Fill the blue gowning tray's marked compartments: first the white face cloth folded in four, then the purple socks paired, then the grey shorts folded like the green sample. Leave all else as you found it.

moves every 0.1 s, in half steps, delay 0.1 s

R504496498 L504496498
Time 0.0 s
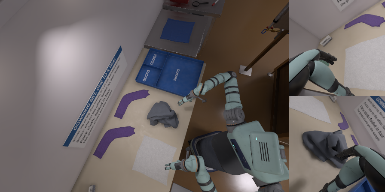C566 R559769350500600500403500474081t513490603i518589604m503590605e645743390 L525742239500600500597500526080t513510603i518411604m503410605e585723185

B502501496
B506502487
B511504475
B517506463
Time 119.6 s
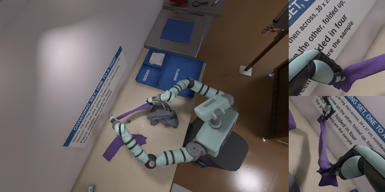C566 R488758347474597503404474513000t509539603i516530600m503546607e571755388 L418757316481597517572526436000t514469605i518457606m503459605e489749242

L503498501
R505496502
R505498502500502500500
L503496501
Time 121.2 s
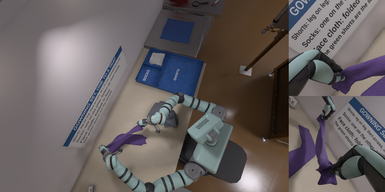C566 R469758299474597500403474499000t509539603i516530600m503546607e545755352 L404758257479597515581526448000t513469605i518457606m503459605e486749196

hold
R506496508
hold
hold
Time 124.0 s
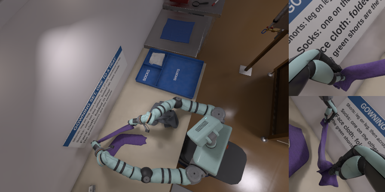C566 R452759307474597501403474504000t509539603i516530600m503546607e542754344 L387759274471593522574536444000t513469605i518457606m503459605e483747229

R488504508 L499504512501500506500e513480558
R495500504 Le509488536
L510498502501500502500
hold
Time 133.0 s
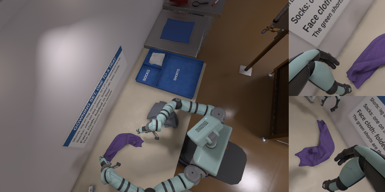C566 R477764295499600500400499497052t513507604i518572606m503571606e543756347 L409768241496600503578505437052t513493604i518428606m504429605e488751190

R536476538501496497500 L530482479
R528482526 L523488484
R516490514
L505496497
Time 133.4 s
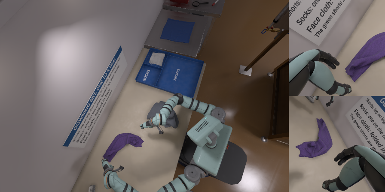C566 R483760301499600500400499495052t513507604i518572606m503571606e546754353 L414765237496600503578505437052t513493604i518428606m504429605e491750185

hold
hold
L506496508500496500500
L508496516500488500500
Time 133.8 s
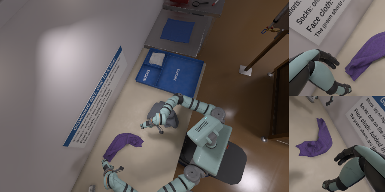C566 R483761301500600500400500495052t513507604i518572606m503571606e546754353 L414766238497600503579504438052t513493604i518428606m504429605e491750185

L509498522500482500500
L511500528500478500500
L514502533499474498500
L516506537499472498500
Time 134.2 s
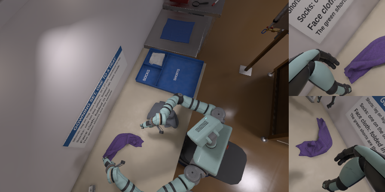C566 R483761301500600500400500495052t513507604i518572606m503571606e546754353 L416766244497600502588504452052t513493604i518428606m504429605e490749187

L516508541499470498500
L516510541499470498500
L516510541500470500500
L517514543500470500500
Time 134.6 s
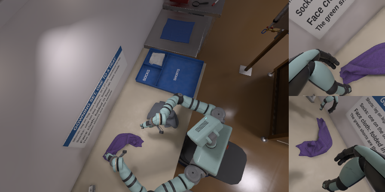C566 R483761301500600500400500495052t513507604i518572606m503571606e545754353 L419769252498600501597502474052t513493604i518428606m504429605e488749191

L516514546499470498500
L516516546499470498500
L517518543499470498500
L517518545499472498500
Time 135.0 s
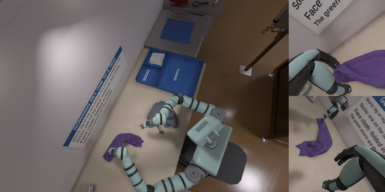C566 R483761301500600500400500495052t513507604i518572606m503571606e545754353 L421774262499600500600501497052t513493604i518428606m504429605e485749200

L518520551499474498500
L519520557500474500500
L521526561500474500500
L522532563500476500500
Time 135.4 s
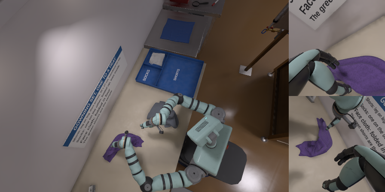C566 R483761301500600500400500495052t513507604i518572606m503571606e545754353 L425780275500600499598500518052t513493604i518428606m504429605e482750213

L518536551501476502500
L514538538501476502500
L510540520500484500500
L505540506500494500500
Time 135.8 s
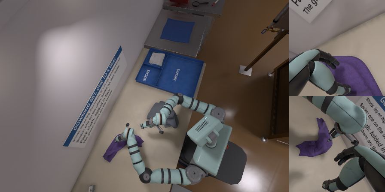C566 R483761301500600500400500495052t513507604i518572606m503571606e545754353 L428789283500600500594500534052t513493604i518428606m504429605e481752222

L504536500
L504530500
L504514500
hold
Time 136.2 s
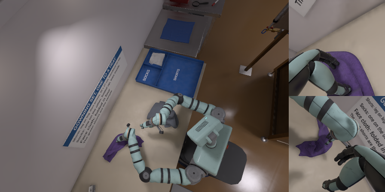C566 R483761301500600500400500495052t513507604i518572606m503571606e545754353 L428796283500600500594500534052t513493604i518428606m504429605e481756222

hold
L502496499
hold
L503498501
L504500500
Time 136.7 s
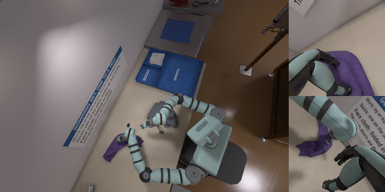C566 R483761301500600500400500495052t513507604i518572606m503571606e545754353 L428796283500600500594500534052t513493604i518428606m504429605e481756222

L504502500
hold
L503500501
hold
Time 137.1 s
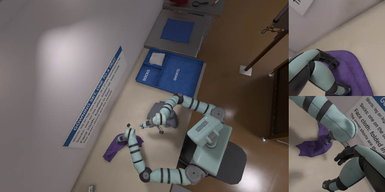C566 R483761301500600500400500495052t513507604i518572606m503571606e545754353 L428797283500600500594500534052t513493604i518428605m504429605e481756222

L504500500
hold
L503500501i500501500
L503502501
hold
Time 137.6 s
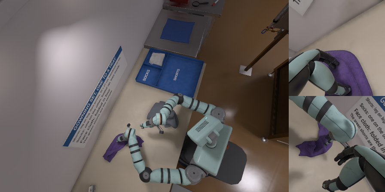C566 R483761301500600500400500495052t513507604i518572606m503571606e545754353 L428797283499600500594501534052t513493604i518428605m504428605e481756222

Lm500500501
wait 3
Lm499499500
hold
hold
Lt500495500i500505500m500505500
hold
Lt500495500
Lt500495500i500505500m500505500
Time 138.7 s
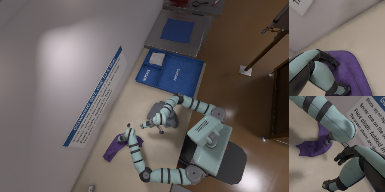C566 R483761301500600500400500495052t513507604i518572606m503571606e545754353 L428797283499600500594501534046t512490604i518431605m503432605e481756222

Li500505500m500505500
L502502499t500496500i500505500m500505500
Lt500496500i500505500m500505500
Lt500496500i500505500m500505500
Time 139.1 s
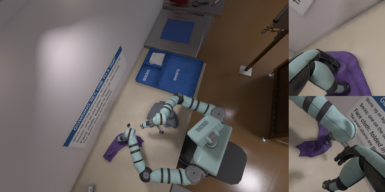C566 R483761301500600500400500495052t513507604i518572606m503571606e545754353 L428797283499600500594501534037t512486604i517436605m503437605e481756222

Lt500496500i500505500m500504500
Lt500496500i500505500m500504500
Lt500495500i500505500m500504500
Li500505500m500504500
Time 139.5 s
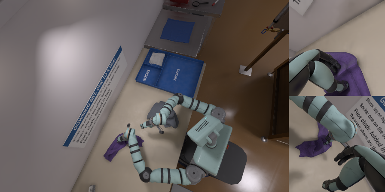C566 R483761301500600500400500495052t513507604i518572606m503571606e545754353 L428797283499600500594501534029t512483605i517441605m503442605e481756222

Lt500495500i500506500m500504500
Lt500495500i500506500m500504500
Lt500494500i500506500m500504501
Lt500494500i500506500m500504501
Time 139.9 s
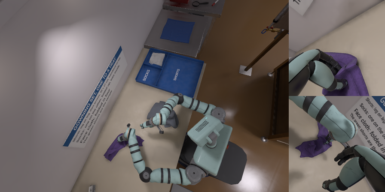C566 R483761301500600500400500495052t513507604i518572606m503571606e545754353 L428797283499600500594501534019t512479605i517447606m503447605e481756222

Lt500494500i500506500m500505500
Lt500494500i500507500m500506500
Lt500494500i500507500m500505500
L504502500t500493500i500508499m500505500
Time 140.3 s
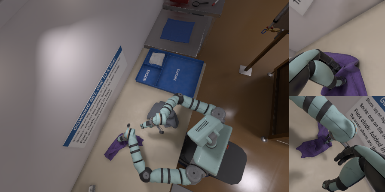C566 R483761301500600500400500495052t513507604i518572606m503571606e545754353 L428797283499600500594501534008t512474605i517453606m503453606e481756222

Lt500492499i500508498m500506500
Lt500495499i500507498m500506500
Li500503499m500507499
Lt501485496i499509497m501504498
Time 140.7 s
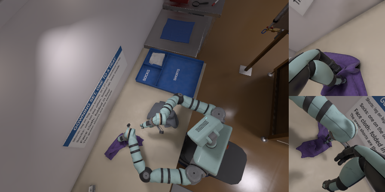C566 R483761301500600500400500495052t513507604i518572606m503571606e545754353 L428797283500600500594500534004t512474606i518457606m503458606e481756222

Lt503468487i497519491m501508494
Lt506456475i496528484m502513491
L502502499t507454471i495530481m502515490
hold
hold
Lt507455471
Lm502516491
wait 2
Lm501516490
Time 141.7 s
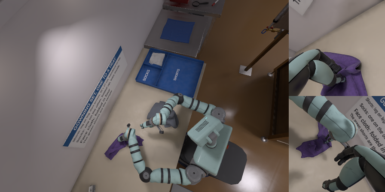C566 R483761301500600500400500495052t513507604i518572606m503571606e545754353 L428797283500600500594500534002t513472605i518458606m504457606e481756222

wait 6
R504498503 L503490501
R505496506500498500500 L503478501
R510494511 L503464501
R515494517 L504452500
